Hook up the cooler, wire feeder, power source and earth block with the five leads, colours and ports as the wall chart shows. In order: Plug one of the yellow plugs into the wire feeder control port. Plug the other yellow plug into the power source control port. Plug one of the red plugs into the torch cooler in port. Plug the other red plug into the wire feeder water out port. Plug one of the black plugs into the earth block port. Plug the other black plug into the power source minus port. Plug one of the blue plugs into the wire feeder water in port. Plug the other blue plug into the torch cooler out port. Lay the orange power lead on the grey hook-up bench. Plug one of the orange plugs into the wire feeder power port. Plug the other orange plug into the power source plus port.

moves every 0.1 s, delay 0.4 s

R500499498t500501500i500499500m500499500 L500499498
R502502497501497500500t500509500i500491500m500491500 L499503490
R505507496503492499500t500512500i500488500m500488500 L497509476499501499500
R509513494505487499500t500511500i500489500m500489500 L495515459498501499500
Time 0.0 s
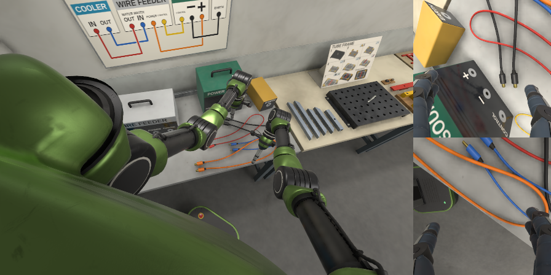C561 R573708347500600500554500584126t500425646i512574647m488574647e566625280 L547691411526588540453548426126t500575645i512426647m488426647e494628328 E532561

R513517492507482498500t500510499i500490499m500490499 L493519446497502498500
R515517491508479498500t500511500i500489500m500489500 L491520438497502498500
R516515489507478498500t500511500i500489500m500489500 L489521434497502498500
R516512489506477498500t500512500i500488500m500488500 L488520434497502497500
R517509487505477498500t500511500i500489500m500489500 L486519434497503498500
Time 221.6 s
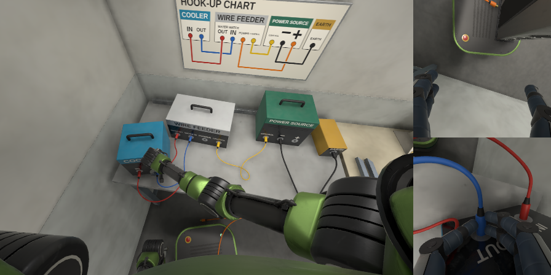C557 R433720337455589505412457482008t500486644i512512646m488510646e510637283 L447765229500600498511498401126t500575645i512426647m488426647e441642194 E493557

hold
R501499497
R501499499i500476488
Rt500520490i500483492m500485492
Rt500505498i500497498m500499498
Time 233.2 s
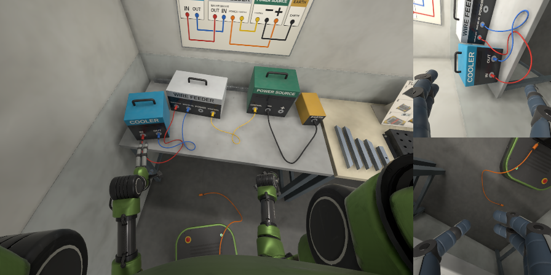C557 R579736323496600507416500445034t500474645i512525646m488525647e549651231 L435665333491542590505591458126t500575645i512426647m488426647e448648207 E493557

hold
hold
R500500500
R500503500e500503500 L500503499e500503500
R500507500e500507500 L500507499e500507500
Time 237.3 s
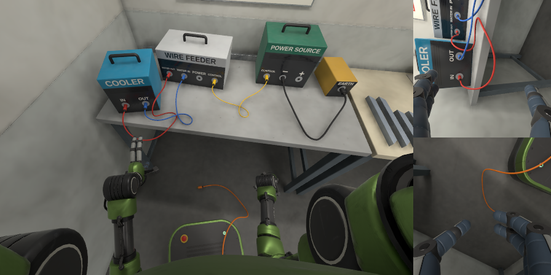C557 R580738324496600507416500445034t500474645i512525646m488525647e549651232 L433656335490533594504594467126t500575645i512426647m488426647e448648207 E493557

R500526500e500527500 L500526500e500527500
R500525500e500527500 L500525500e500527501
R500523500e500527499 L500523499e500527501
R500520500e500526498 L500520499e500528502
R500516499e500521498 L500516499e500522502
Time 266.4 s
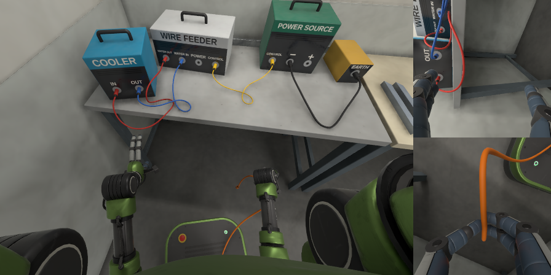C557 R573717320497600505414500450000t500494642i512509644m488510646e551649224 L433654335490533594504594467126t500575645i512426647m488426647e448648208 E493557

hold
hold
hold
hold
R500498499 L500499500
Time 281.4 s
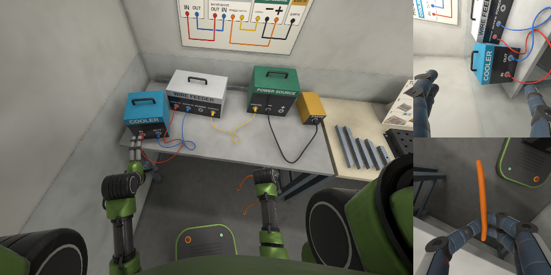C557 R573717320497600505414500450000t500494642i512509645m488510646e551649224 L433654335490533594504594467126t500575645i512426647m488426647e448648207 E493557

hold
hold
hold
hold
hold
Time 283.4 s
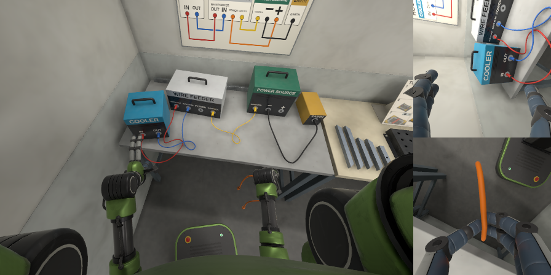C557 R573717320497600505414500450000t500494642i512509645m488510646e551649224 L433654335490533594504594467126t500575645i512426647m488426647e448648207 E493557

hold
hold
hold
hold
hold
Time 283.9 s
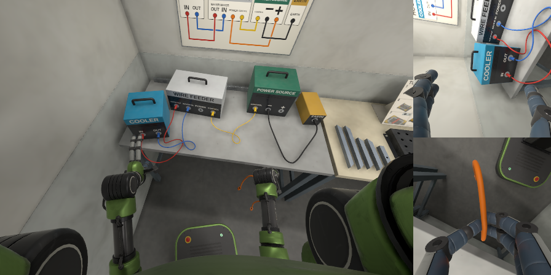C557 R573717320497600505414500450000t500494642i512509645m488510646e551649224 L433654335490533594504594467126t500575645i512426647m488426647e448648207 E493557

hold
hold
hold
hold
hold
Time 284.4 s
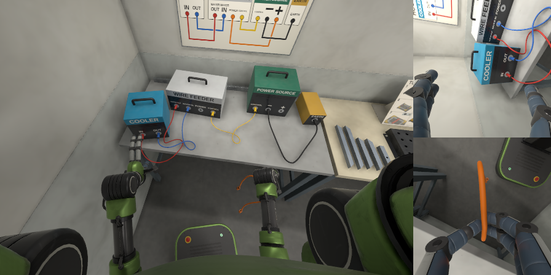C557 R573717320497600505414500450000t500494642i512509645m488510646e551649224 L433654335490533594504594467126t500575645i512426647m488426647e448648207 E493557

hold
hold
hold
hold
hold
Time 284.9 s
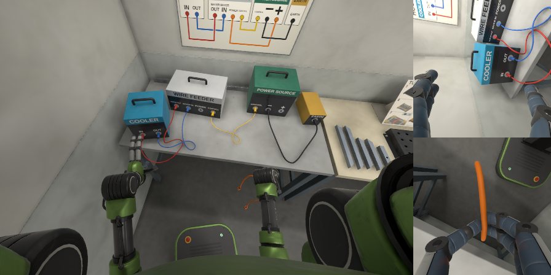C557 R573717320497600505414500450000t500494642i512509645m488510646e551649224 L433654335490533594504594467126t500575645i512426647m488426647e448648207 E493557

hold
hold
hold
hold
hold
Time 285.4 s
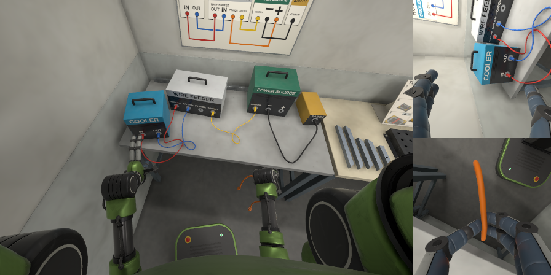C557 R573717320497600505414500450000t500494642i512509645m488510646e551649224 L433654335490533594504594467126t500575645i512426647m488426647e448648207 E493557

hold
hold
hold
hold
hold
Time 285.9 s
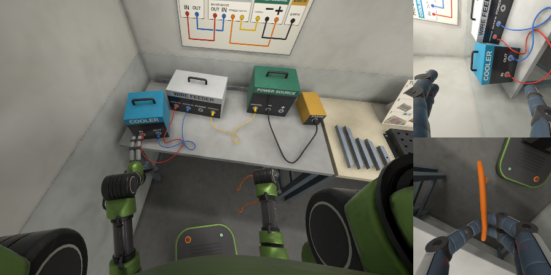C557 R573717320497600505414500450000t500494642i512509645m488510646e551649224 L433654335490533594504594467126t500575645i512426647m488426647e448648207 E493557

hold
hold
hold
hold
hold
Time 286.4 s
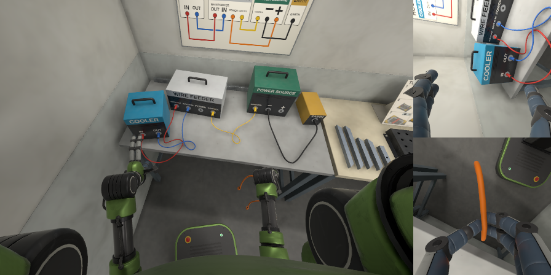C557 R573717320497600505414500450000t500494642i512509645m488510646e551649224 L433654335490533594504594467126t500575645i512426647m488426647e448648207 E493557

hold
hold
hold
hold
hold
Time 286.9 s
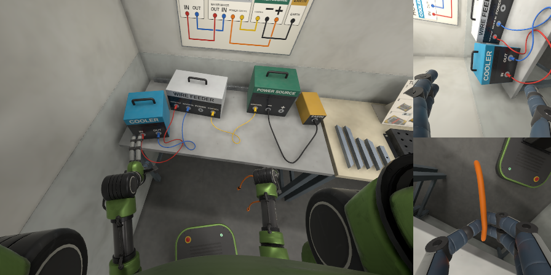C557 R573717320497600505414500450000t500494642i512509645m488510646e551649224 L433654335490533594504594467126t500575645i512426647m488426647e448648207 E493557

hold
hold
hold
R497494500501500500500 L500514497497500500500
R494489501502501499500 L500530494493500499500
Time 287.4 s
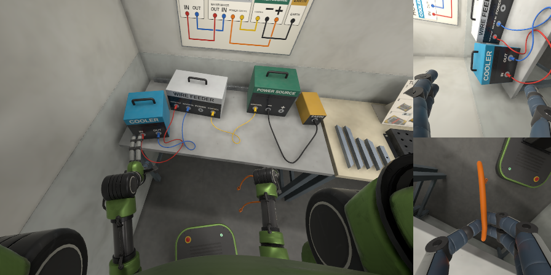C557 R573717320497600505414500450000t500494642i512509645m488510646e551649224 L433654335490533594504594467126t500575645i512426647m488426647e448648207 E493557

R491482502 L501547490489500498500
R489478504502502498500 L502556486487500498500
R486474504503503497500 L502561482485500498500
R484470505503503497500 L502563479484500498500
R481466506504503497500 L503562476484500498500
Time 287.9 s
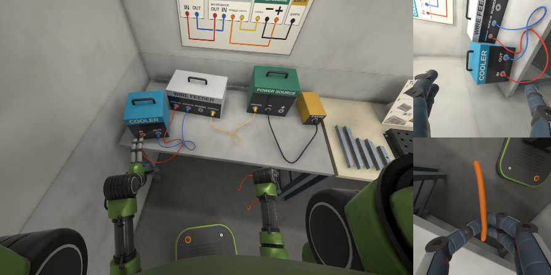C557 R572714321498600506413502450000t500494642i512509645m488510646e552649223 L433662333490539592505592462126t500575645i512426647m488426647e449648207 E493557

R480462507504504496500 L503561473484500498500
R477457508504504495500 L504560470484500498500
R475453508504505495500 L504559467484500498500
R473450509504505495500 L504557465485500498500
R472448509505505494500 L504555463485500498500
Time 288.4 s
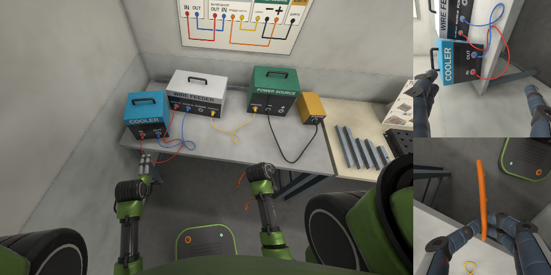C557 R565701323503599511411508454000t500494642i512509645m488510646e557649223 L434689324491558581507581442126t500575645i512426647m488426647e449647204 E493557

R472446509505505494500 L504553461485500498500
R472445509505505494500 L505552458484500498500
R472444510506504493500 L505550455484500499500
R473444509507502492500 L505548453485500499500
R474444508511499490500 L506546452485500498500
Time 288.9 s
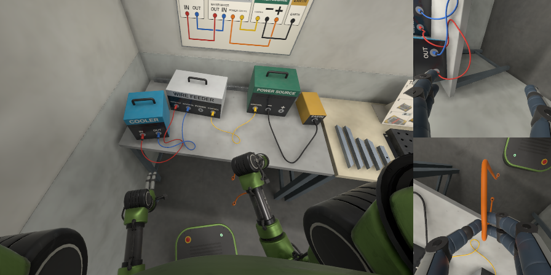C557 R554680327513598518410519462000t500494642i512509645m488510646e562652234 L436714310493575566509566426126t500575645i512426647m488426647e449645202 E493557

R476444507513496489500 L506544450485500498500
R479443506514495487500 L506541448485500498500
R482441506513496486500 L506539445485500498500
R487440506511500486500 L507537444485500498500
R491439507508503486500 L507535443485500498500
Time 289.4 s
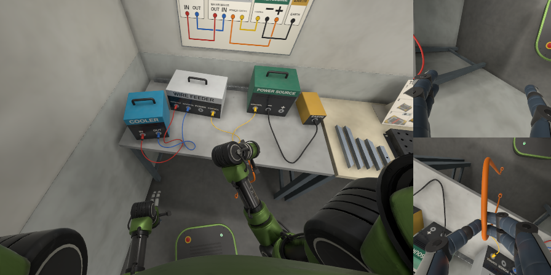C557 R543656332526592530413535467000t500494642i512509645m488510646e557654248 L438735289495588548510548413126t500575645i512426647m488426647e450644199 E493557

R493439508506507488500 L507533442485501498500
R493439510504509489500 L507530441485501499500
R493440511502511492500 L507528439485500499500
R493440512501512494500 L507525438485500499500
R492440512500513497500 L507522439486500498500
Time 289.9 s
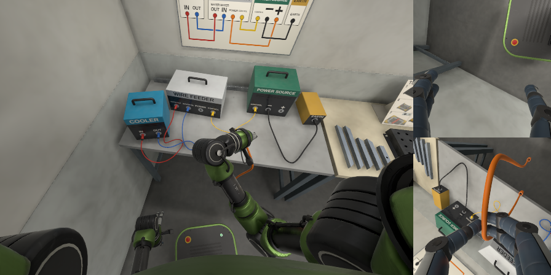C557 R538631335543580542422556473000t500493643i512509645m488510646e546653261 L441751266497596528511528405126t500575645i512426647m488426647e451643197 E493557

R492440512499513499500 L507519441486500498500
R493442512499511500500 L506515449488500499500
R494446512499510501500 L505510459490500499500
R494451511499509501500 L503505474
R494455510500508501500
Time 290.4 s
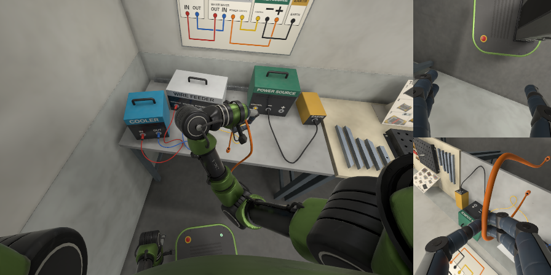C557 R535605340556575534423563487000t500493643i512509645m488510646e525644283 L444762239499600507511507401126t500575645i512426647m488426647e453642195 E493557

R495460508500506501500
R496464507501504500500
R497469506501503498500
R497473504501503497500
R498478503 L501500499
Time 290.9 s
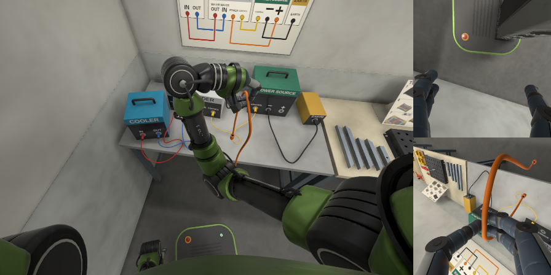C557 R532585345559577525421562497000t500493643i512509645m488510646e512629300 L445764228500600499511499401126t500575645i512426647m488426647e456641194 E493557

R498483502501501498500
R500489501
hold
hold
R501499498
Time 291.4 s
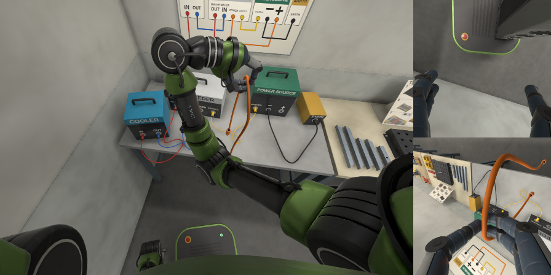C557 R531574348562575524423564500000t500493643i512509645m488510646e507621306 L445764228500600498511498401126t500575645i512426647m488426647e455641194 E493557

hold
hold
hold
hold
R502499497
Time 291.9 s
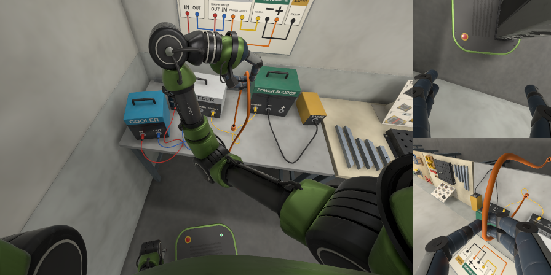C557 R531573348562574524423564500000t500493643i512509645m488510646e507620307 L445764228500600498511498401126t500575645i512426647m488426647e455641194 E493557

L500500498
hold
R502499498
hold
hold
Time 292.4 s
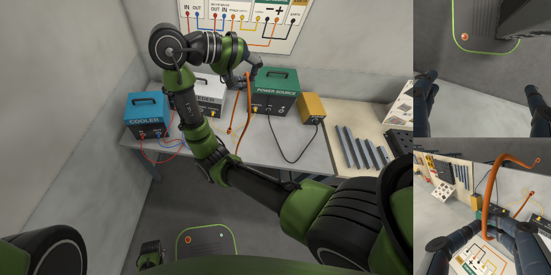C557 R531573348562574524423564500000t500493643i512509645m488510646e507620307 L445764228500600499511498401126t500575645i512426647m488426647e456641194 E493557

hold
hold
hold
hold
hold
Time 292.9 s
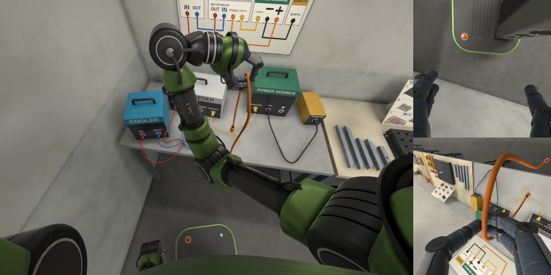C557 R531573348562574524423564500000t500493643i512509645m488510646e507620307 L445764228500600498511498401126t500575645i512426647m488426647e457641195 E493557

hold
hold
hold
hold
hold
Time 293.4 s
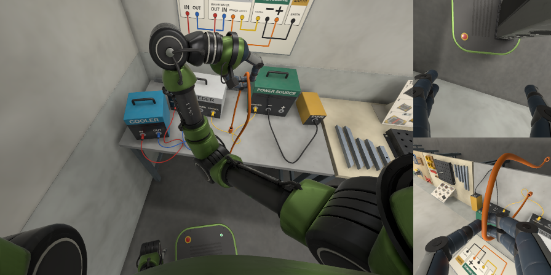C557 R531573348562574524423564500000t500493643i512509645m488510646e507620307 L445764228500600498511498401126t500575645i512426647m488426647e457641195 E493557

hold
hold
hold
hold
hold
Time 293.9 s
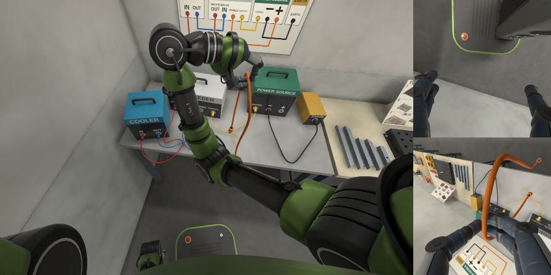C557 R531573348562574524423564500000t500493643i512509645m488510646e507620307 L445764228500600498511498401126t500575645i512426647m488426647e457641195 E493557

hold
hold
hold
hold
hold
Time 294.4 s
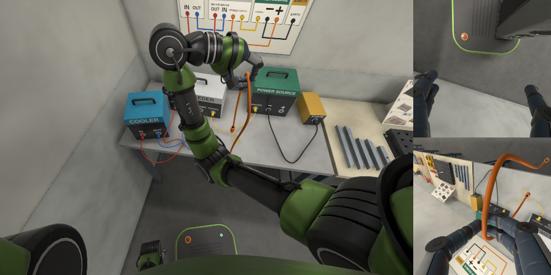C557 R531573348562574524423564500000t500493643i512509645m488510646e507620307 L445764228500600498511498401126t500575645i512426647m488426647e457641195 E493557

hold
hold
hold
hold
hold
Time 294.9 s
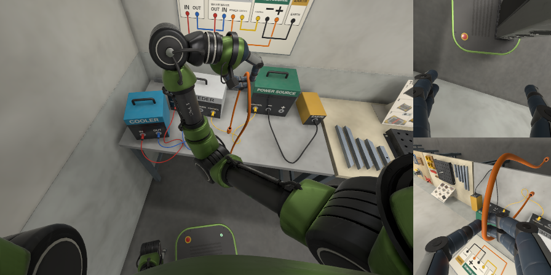C557 R531573348562574524423564500000t500493643i512509645m488510646e507620307 L445764228500600498511498401126t500575645i512426647m488426647e457641195 E493557

hold
hold
hold
hold
hold
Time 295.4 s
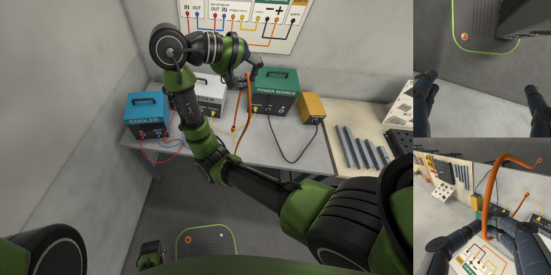C557 R531573348562574524423564500000t500493643i512509645m488510646e507620307 L445764228500600498511498401126t500575645i512426647m488426647e457641195 E493557

hold
hold
hold
hold
hold
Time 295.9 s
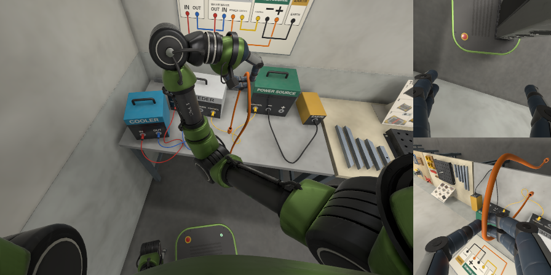C557 R531573348562574524423564500000t500493643i512509645m488510646e507620307 L445764228500600498511498401126t500575645i512426647m488426647e457641195 E493557

hold
hold
B501500500
B507500502
B518500506
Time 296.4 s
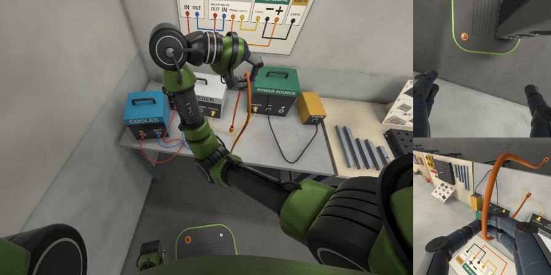C557 R531573348562574524423564500000t500493643i512509645m488510646e507620307 L445764228500600498511498401126t500575645i512426647m488426647e457641195 E493557

B529500509
B539501512
B547501514
B553501517
R500500502500501500500 B556501518
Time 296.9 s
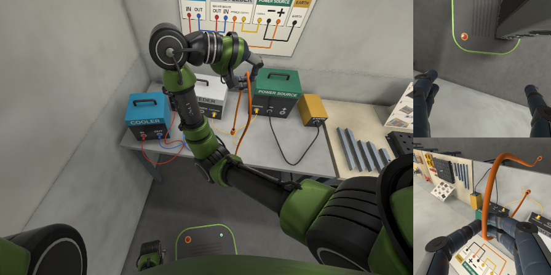C556 R531572348562574525423564501000t500493643i512509645m488510646e507621308 L445765230500600499511499401126t500575645i512426647m488426647e456641196 E493557

B557501518
B555501517
B551501516
B545501514
B538501512
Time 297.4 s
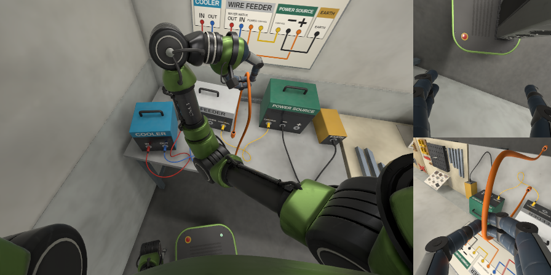C557 R531573348563574524423564500000t500493643i512509645m488510646e507620303 L445764228500600498511498401126t500575645i512426647m488426647e457641191 E493557

B528501509
B517500505
hold
hold
hold
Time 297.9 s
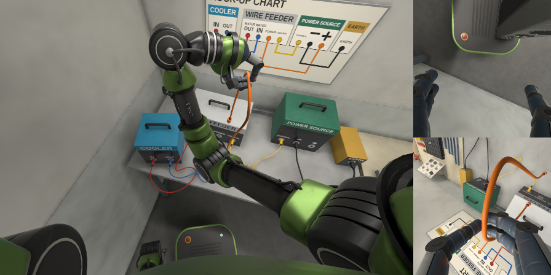C557 R531573347563574523423564501000t500493643i512509645m488510646e507620303 L445764227500600498511498401126t500575645i512426647m488426647e457641191 E493557

hold
hold
hold
hold
hold
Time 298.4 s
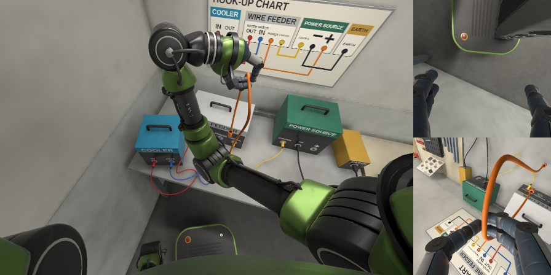C557 R531572347563574524423564501000t500493643i512509645m488510646e506621308 L445764228500600499511499401126t500575645i512426647m488426647e457641195 E493557

hold
hold
hold
hold
hold
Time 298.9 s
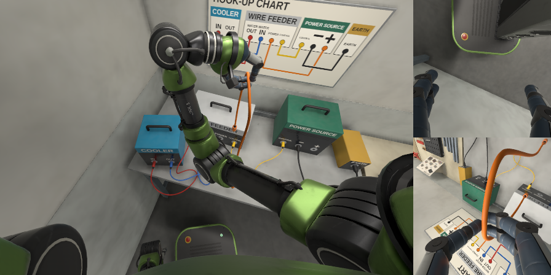C557 R531573347563574523423564501000t500493643i512509645m488510646e507620306 L445764228500600498511498401126t500575645i512426647m488426647e457641194 E493557

hold
hold
hold
R503505497
R506511497500500501500
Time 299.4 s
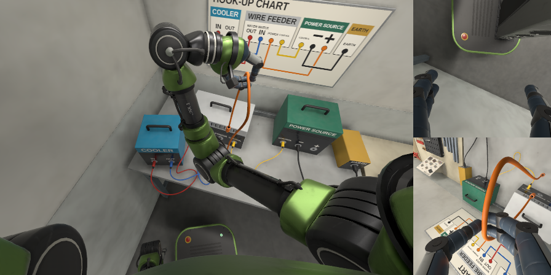C557 R531573348563574523423564501000t500493643i512509645m488510646e507620307 L445764228500600498511498401126t500575645i512426647m488426647e457641195 E493557

R509520497500501502500
R511525497500501503500
R515531496
R520534494
R526536492
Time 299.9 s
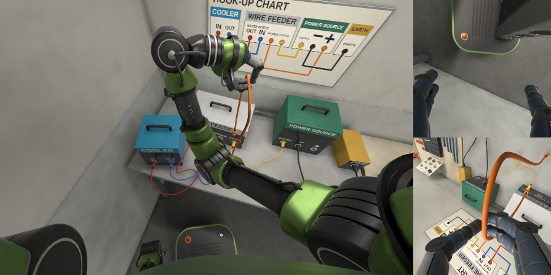C557 R532576347562575523423564501000t500493643i512509645m488510646e509623306 L445765228500600499511498401126t500575645i512426647m488426647e457641195 E493557

R532536489501501500500
R536535488
R540532488501501502500
R542529487501501503500
R543526487500501504500
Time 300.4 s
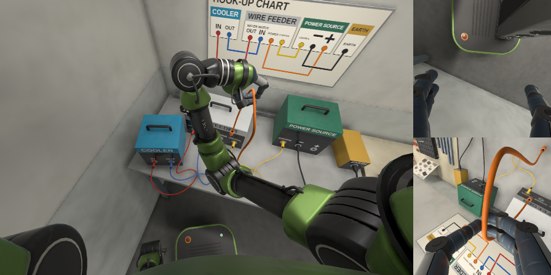C557 R541591345561576523422562501000t500494643i512509645m488510646e519634299 L445764228500600499511498401126t500575645i512426647m488426647e457641195 E493557

R544524486500502504500
R545522486500502505500
R545522486500503505500
R545522486499503506500
R544521487499503507500
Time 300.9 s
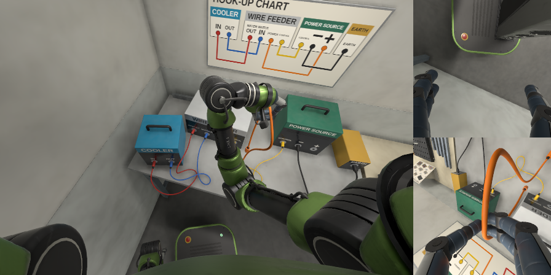C557 R558603340558578522419559503000t500494642i512508644m488510646e533644290 L445764228500600499511498401126t500575645i512426647m488426647e457641195 E493557

R542520487499503508500
R538518488499504508500
R533516489499504507500
R528513491499503506500
R522510493499502505500
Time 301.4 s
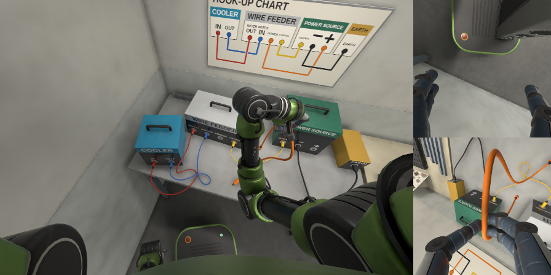C557 R576613335551584519414551506000t500494642i512508644m488510646e545649282 L445764228500600499511499401126t500575645i512426647m488426647e456641195 E493557

R514506495
hold
hold
hold
hold
